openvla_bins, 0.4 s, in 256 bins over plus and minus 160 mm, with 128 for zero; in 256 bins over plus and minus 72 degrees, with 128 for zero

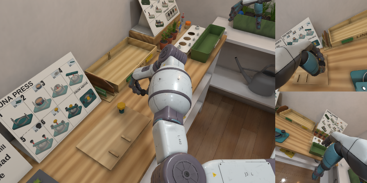R 553 -361 1123, 0 71 70, -76 -46 47, 119, tips 21 -14 152, 30 130 154, 6 130 155. L 26 -5 1016, 0 71 71, 97 17 -17, 20, tips 21 -37 153, 34 -78 154, 9 -77 155. Camera 1756, 0 -71 -70

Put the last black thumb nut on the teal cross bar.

128 128 128 128 128 128 255 128 128 128 128 128 128 128 128 128 201 100 147 127 107 107 10 128 129 128 128 128 128 128 128 128
